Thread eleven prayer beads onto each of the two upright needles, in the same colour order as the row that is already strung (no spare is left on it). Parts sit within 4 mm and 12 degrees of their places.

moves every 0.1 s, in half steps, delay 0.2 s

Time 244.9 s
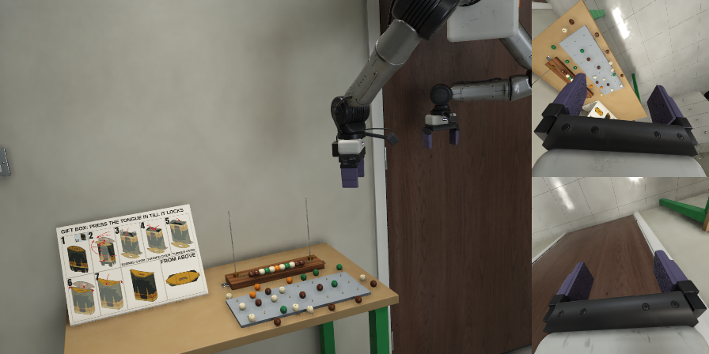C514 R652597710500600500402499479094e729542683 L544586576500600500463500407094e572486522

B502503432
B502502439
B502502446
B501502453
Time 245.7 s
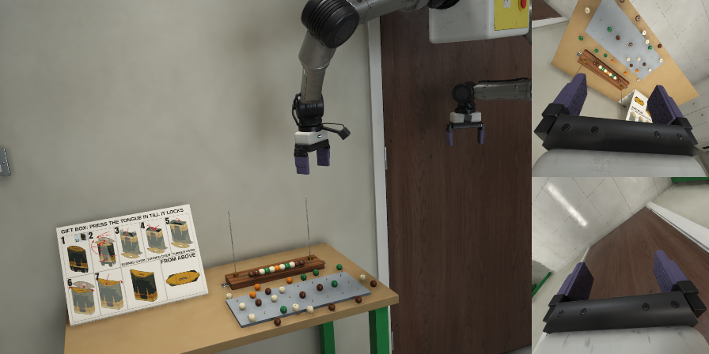C514 R671598708500600500401500511094e735542658 L526586615500600500435500424094e535486555

hold
hold
hold
hold
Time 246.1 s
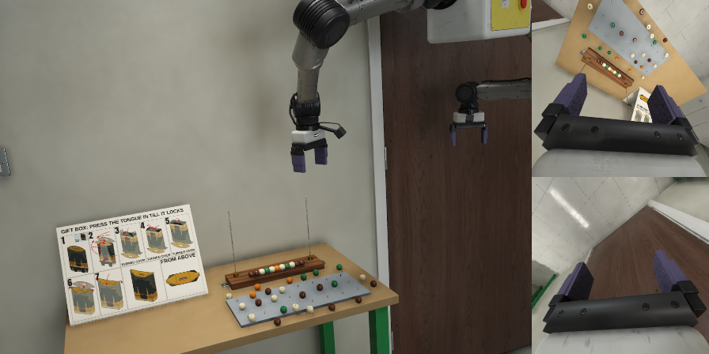C514 R672598708500600500401500514094e735542656 L525586619500600500434500425094e533486558

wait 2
R500502500 L500502500
R500510500e500510500 L500510500e500510500
R500520500e500520500 L500520500e500520500
R500528500e500530500 L500528500e500530500
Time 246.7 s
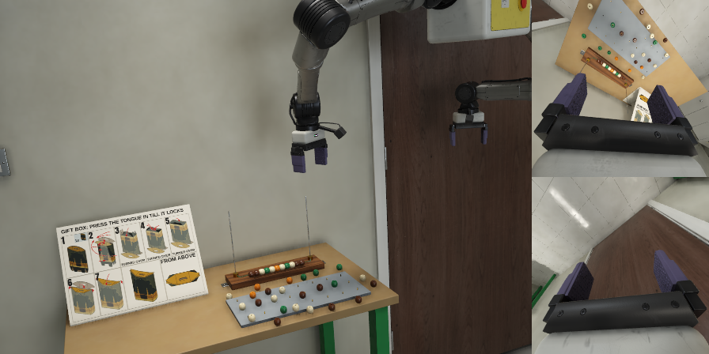C514 R672598708500600500401500514094e735543656 L524587618500600500434500425094e533487558

R500534500e500536500 L500536500e500536500
R500544500e500542500 L500544500e500544500
R500552500e500544500 L500552500e500548502
R500552500e498544500 L500552500e499548504
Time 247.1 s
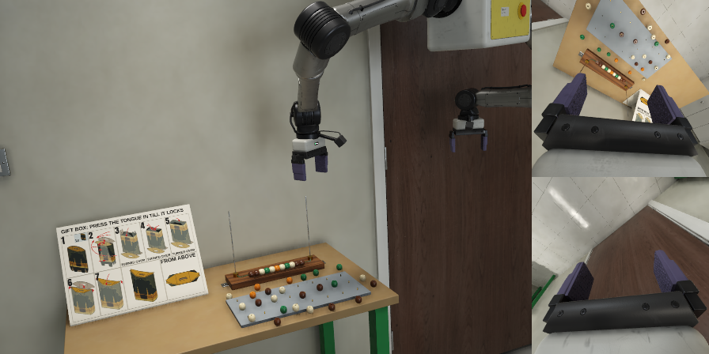C514 R672608708500600500401500514094e735550656 L524596619500600500434500425094e533494558

R500546500e500542500 L502546500e500544502
R500542500e500542500 L500542500e500542500
R500542500e500542500 L500542500e500542500
R500542500e500542500 L500542500e500544500
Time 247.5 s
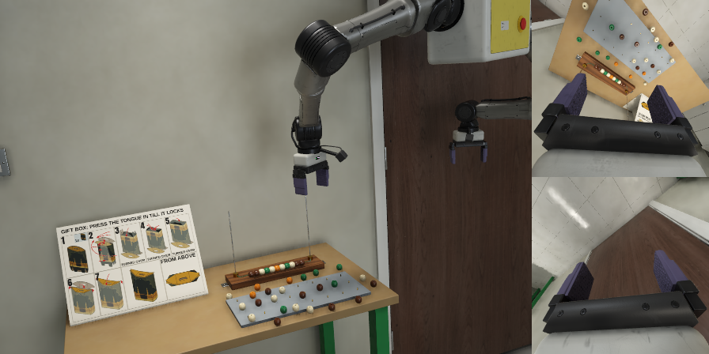C514 R672616708500600500401500514094e735559656 L525605618500600500434500425094e533504558

R500540500e500542500 L500540500e500542500
R500538500e500542500 L500538500e500540500
R500542500e500542500 L500542500e500542500
R500542500e500542500 L500542500e500542500
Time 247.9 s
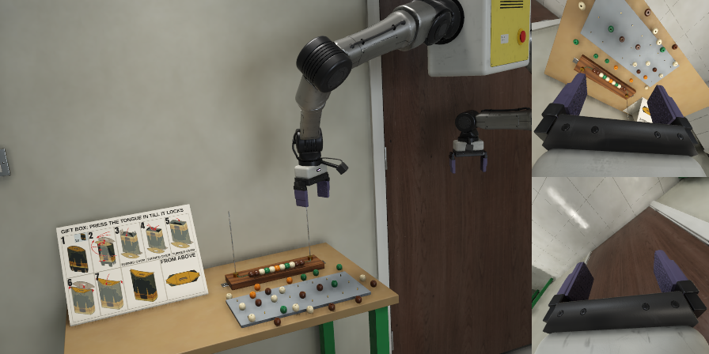C514 R672626708500600500401500514094e735568656 L525615618500600500434500425094e533513558

R500544500e500542500 L500544500e500544500
R500542500e500542500 L500542500e500542500
R500540500e500542500 L500540500e500540500
R500542500e500542500 L500540500e500542500
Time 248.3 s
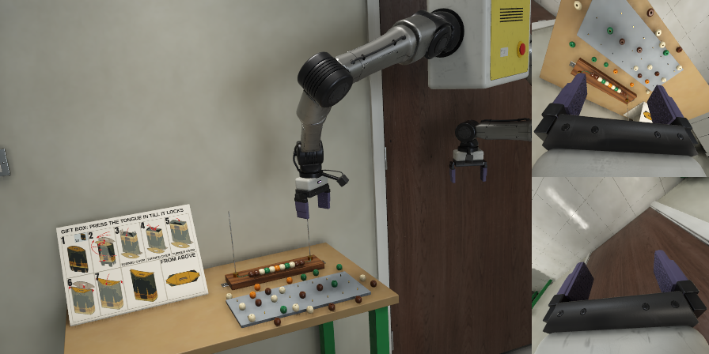C514 R672635708500600500401500514094e735577656 L525624618500600500434500425094e533522558

R500540500e500542500 L500540500e500542500
R500542500e500542500 L500542500e500542500
R500542500e500542500 L500542500e500542500
R500544500e500542500 L500544500e500544500
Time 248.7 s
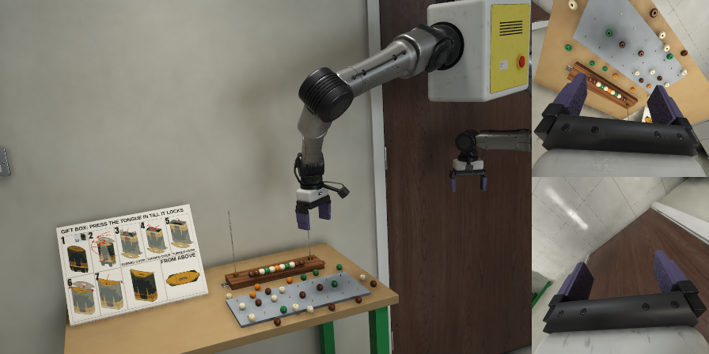C514 R672643708500600500401500514094e735586656 L525631618500600500434500425094e533531558

R500542500e500542500 L500542500e500542500
R500540500e502542500 L500540500e500540500
R500542500e500542500 L500542500e500542500
R500542500e500542500 L500542500e500542500
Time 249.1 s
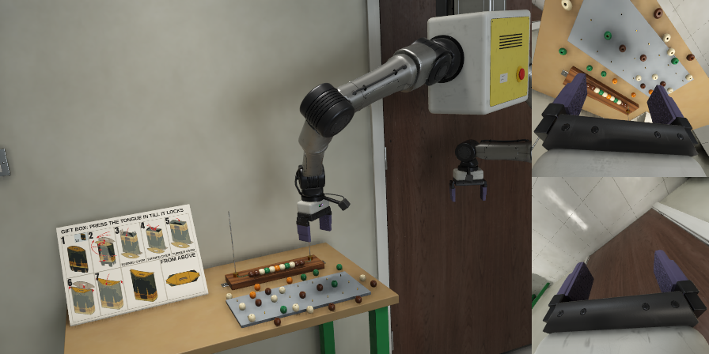C514 R672653708500600500401500514094e735595656 L525641618500600500434500425094e533540558

R500542500e500542500 L500542500e500542500
R500540500e500542500 L500540500e500542500
R500538500e502542498 L500538500e500540498
R502530500e502542498 L500530500e499534496
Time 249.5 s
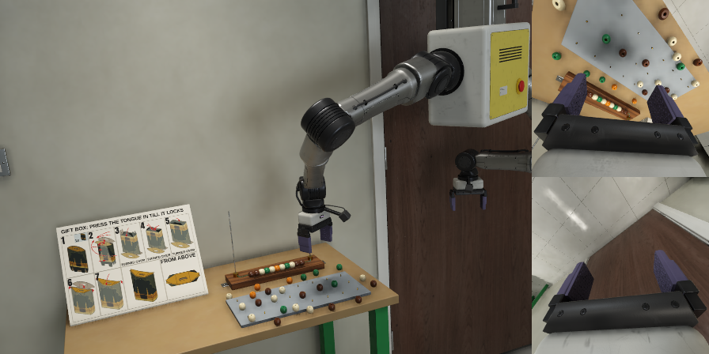C514 R672661708500600500401500514094e735604656 L525649618500600500434500425094e533548558

R500520500e502530500 L500520500e499524496
R500510500e500514500 L500510500
hold
hold
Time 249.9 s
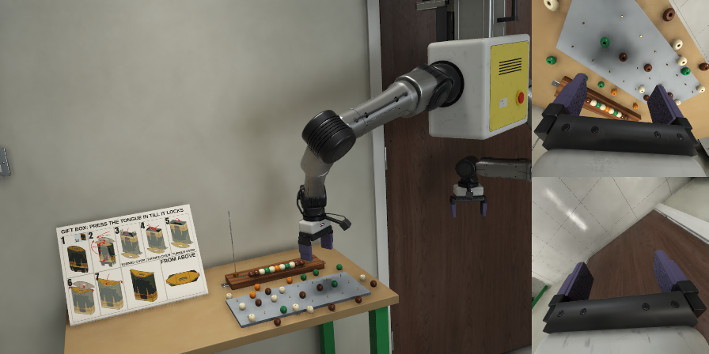C514 R672665708500600500401500514094e735610656 L525654618500600500434500425094e533554557

hold
L500512498500500500460
L499524496500500500460
L501540494500500500460
L501554492500498500500
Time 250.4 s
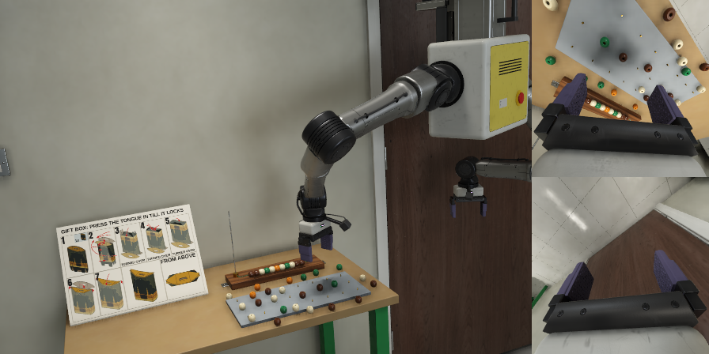C514 R672665708500600500401500514094e735610656 L524655618500600500434500425094e533555558

L501562494500498500460
L499558496500498500460
L499546496500500500467
L500532498
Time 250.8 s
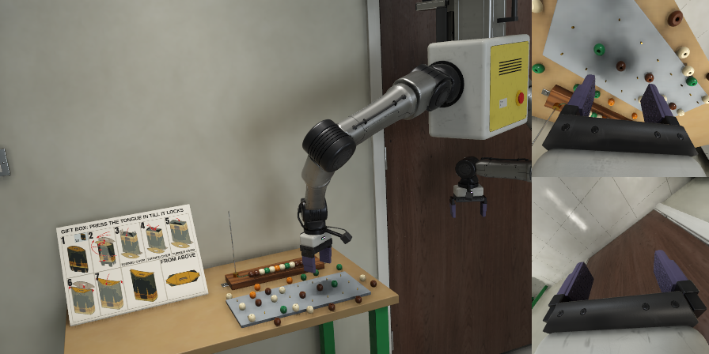C514 R672665708500600500401500514094e735610656 L525666617500600500435500424062e533562561

L500516498
hold
L500500500
hold
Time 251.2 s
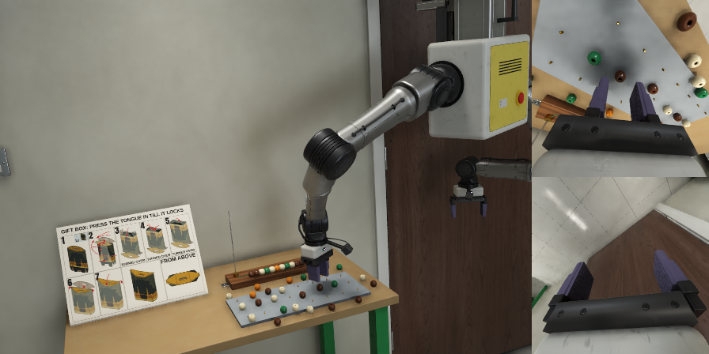C514 R672665708500600500401500514094e735610656 L525672616500600500434500424033e533565562

hold
L500510500
L500520500
L502532502
L502540502500498500482
L500536500
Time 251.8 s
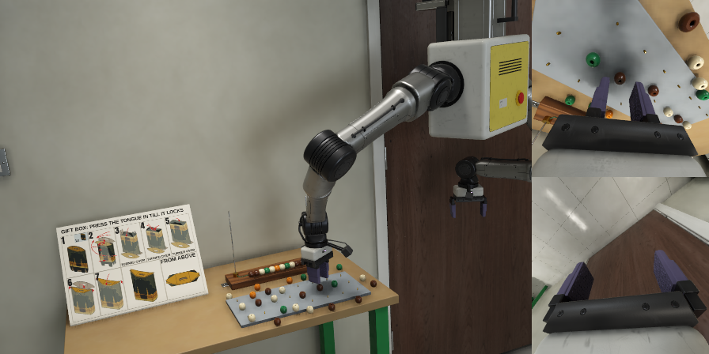C514 R672665708500600500401500514094e735610656 L525675616500600500434500424033e533568564

L500526500
L500514500
hold
L500500500
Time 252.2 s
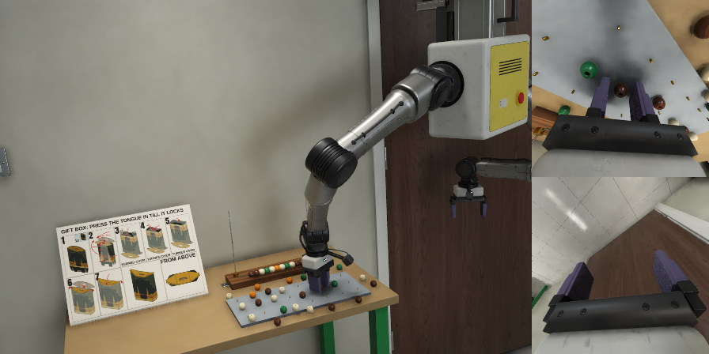C514 R672665708500600500401500514094e735610656 L525682617500600500435500424025e534572566

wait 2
L500498500
L500486500
L500468500
L499446504
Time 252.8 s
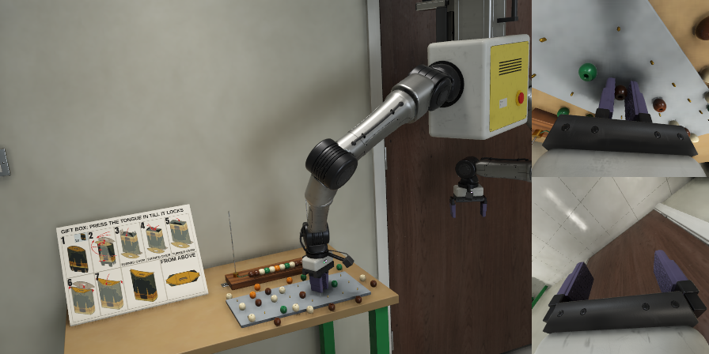C514 R672665708500600500401500514094e735610656 L525681617500600500435500424019e534571565

L498428512
L498414529
L497408547
L497408557
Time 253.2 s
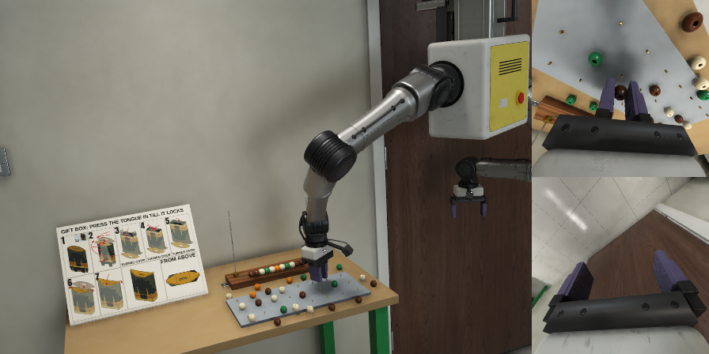C514 R672665708500600500401500514094e735610656 L525669618500600500435500424019e533563562

L497408561
L499410561
L497410563e484484517
L498410565e483488523
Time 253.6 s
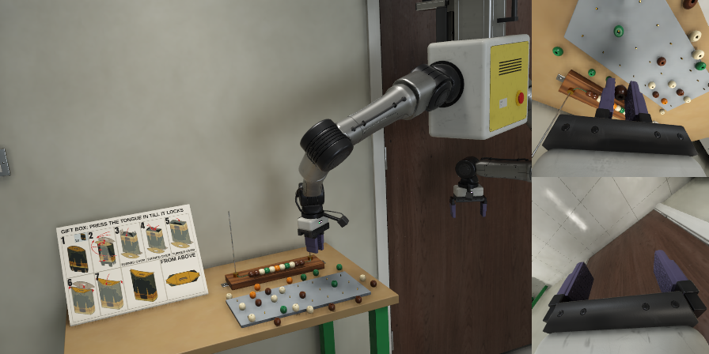C514 R672665708500600500401500514094e735610656 L524649630500600500435500424019e531558562

L498412565e484496527
L498414567e483502533
L496416569e480504541
L497420575
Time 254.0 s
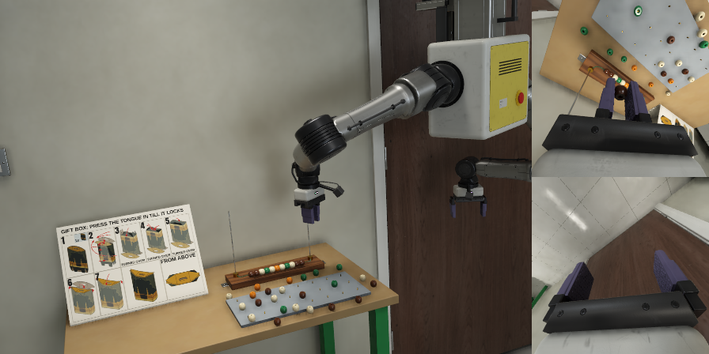C514 R672666708500600500401500514094e735610656 L523628645500600500435500424019e527557568

L496430580
L496456581
R500500500 L498484577
L498510555
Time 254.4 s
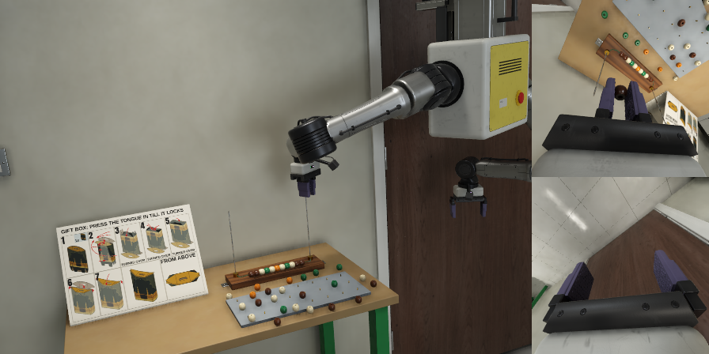C514 R672665708500600500401500514094e735610656 L522614659500600500435500424019e522559580

L499520531
L500516510
hold
L500502500
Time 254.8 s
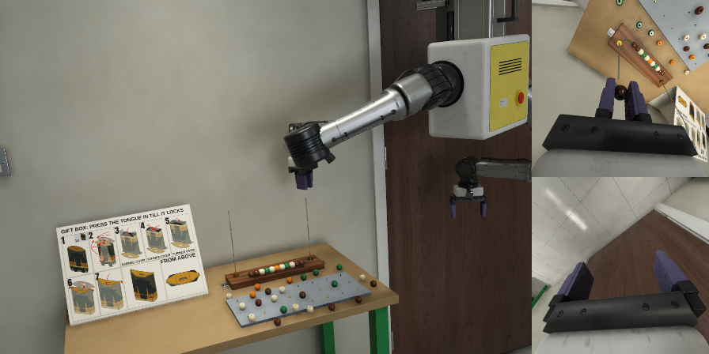C514 R672665708500600500401500514094e735610656 L522616670500600500435500424019e521564588

hold
L500502500
L500514500
L502524500
L502528500
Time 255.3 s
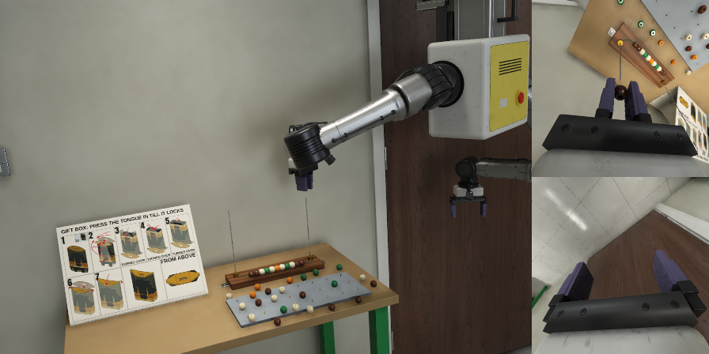C514 R672665708500600500401500514094e735610656 L522616670500600500435500424019e521564588

L500524500
L500524500
L500528500
L500532500
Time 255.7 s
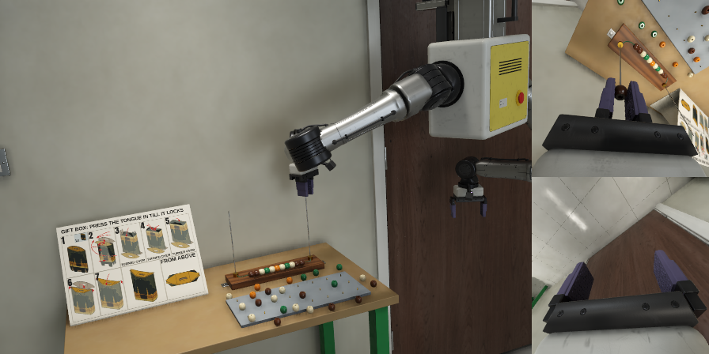C514 R672665708500600500401500514094e735610656 L522623670500600500435500424019e522566589

L500530500
L500518500
hold
L500500500
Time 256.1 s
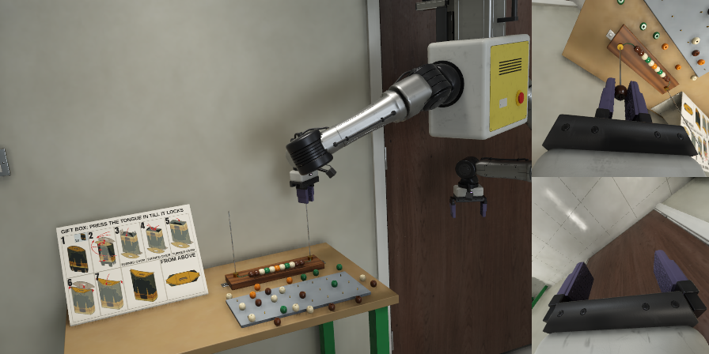C514 R672665708500600500401500514094e735610656 L522628670500600500435500424019e523569589

hold
L500500500500500500510
L500500500500500500508
hold
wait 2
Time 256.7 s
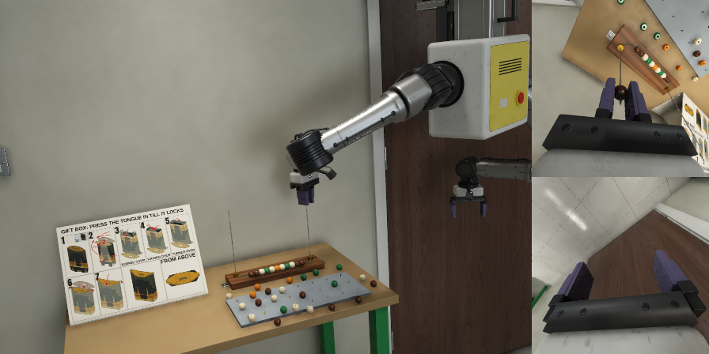C514 R672665708500600500401500514094e735610656 L522628670500600500435500424023e523569589

hold
L502500498500500500507
L511500490
L523498478
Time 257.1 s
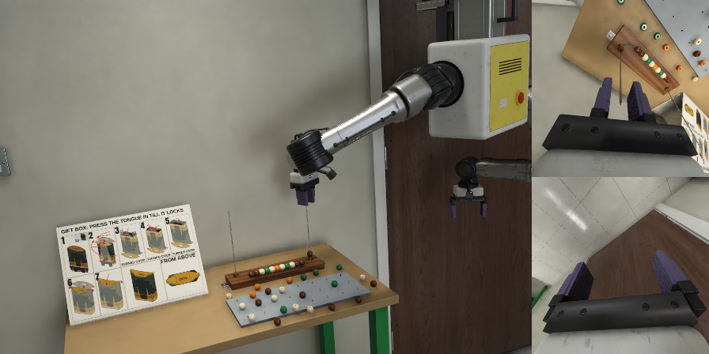C514 R672665708500600500401500514094e735610656 L522628670500600500435500424027e523569589

L541498463500498500500
L557504449500494500500
L563524436500484500500e513488450
L562546430500476500500
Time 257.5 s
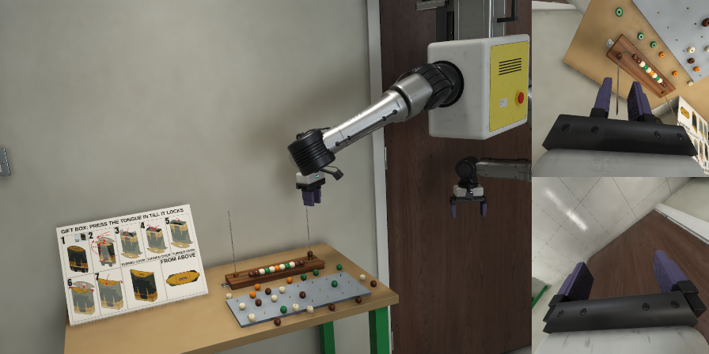C514 R672665708500600500401500514094e735610656 L530628663500600500437500423027e524567583

L560558428500472500500
L560564428500470498500
L558566430500470498500
L556566431500470500500
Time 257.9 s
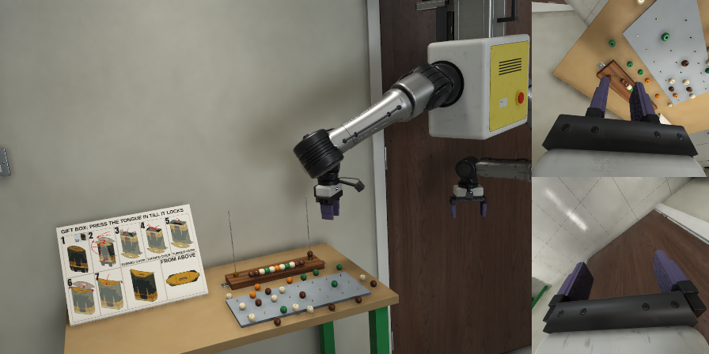C514 R672665708500600500401500514094e735610656 L545641646500600500455500411034e528567572

L557568433500470500500
L555570433500472500500
L553572433500472500500
L551574436500472500500
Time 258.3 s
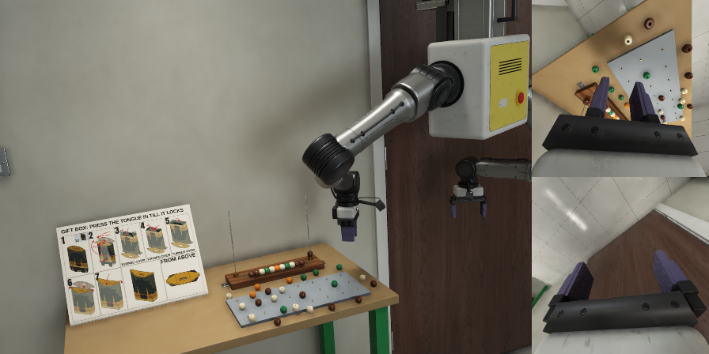C514 R672665708500600500401500514094e735610656 L557656632500600500475500403034e534570565

L544570447500474500500
L536566458500478500500e517526493
L522552474500486500500
L510538486
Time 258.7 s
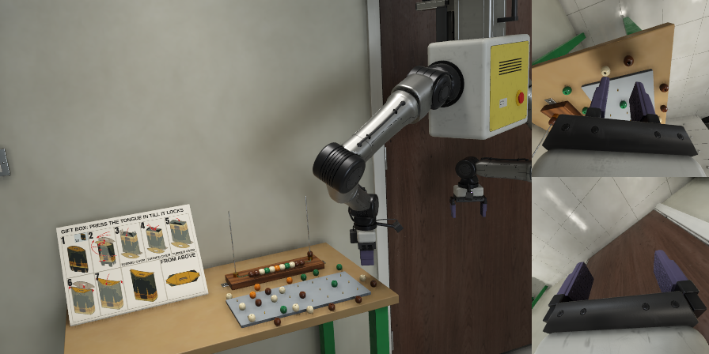C514 R672665708500600500401500514094e735610656 L565669622500600500492500400034e539575561

L503520493
hold
hold
hold
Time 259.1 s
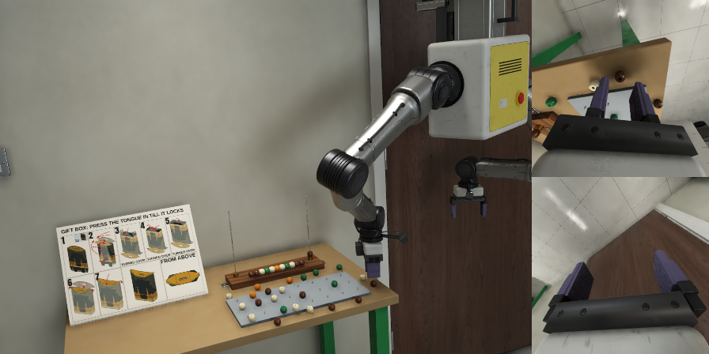C514 R672665708500600500401500514094e735610655 L567675620500600500494500400034e540578562

hold
L500508500
L500520502
L500534502
L500540500500500500482
L500536500
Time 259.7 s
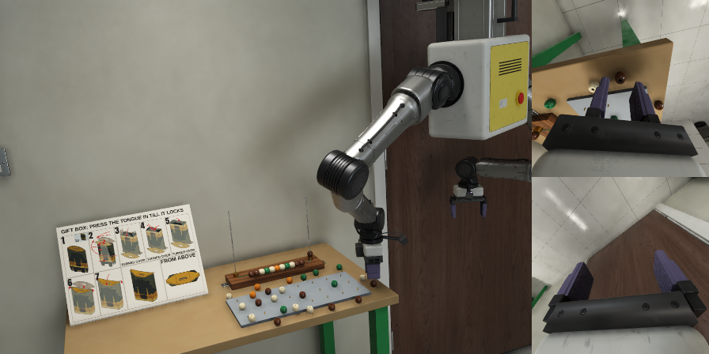C514 R672665708500600500401500514094e735610655 L566677621500600500494500400034e541580563

L500526500
L500514500
L500504500
hold
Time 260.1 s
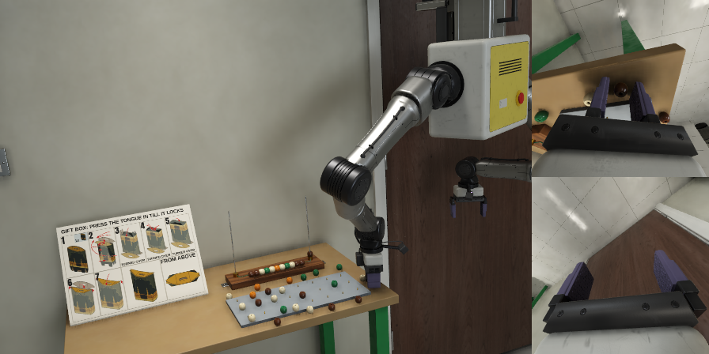C514 R672665708500600500401500514094e735610655 L567684621500600500494500400028e542584564

hold
hold
L500498500500500500497
L500486500500500500497
L500470500500500500497
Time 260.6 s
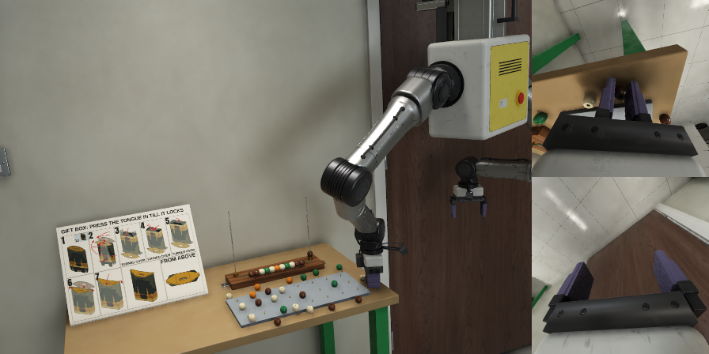C514 R672665708500600500401500514094e735610655 L567684621500600500494500400019e542584564

L497446505500504500500
L491430509500508500500
L476420526500514500500
L462416542500520500500
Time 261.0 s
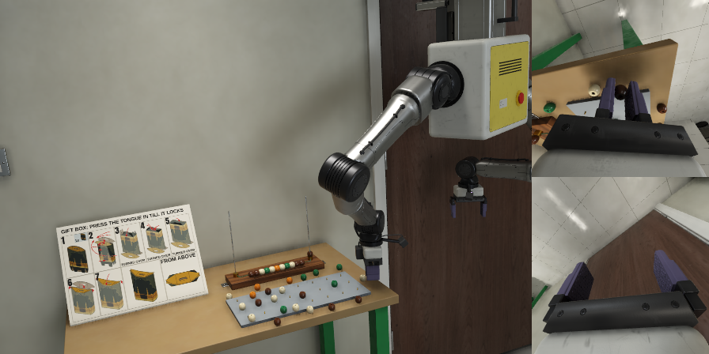C514 R672665708500600500401500514094e735610656 L565672622500600500490500401019e540578562

L455414551500522500500
L455416551500522500500e472462514
L454418554500524500500e472466518
L452418556500524500500e475470520
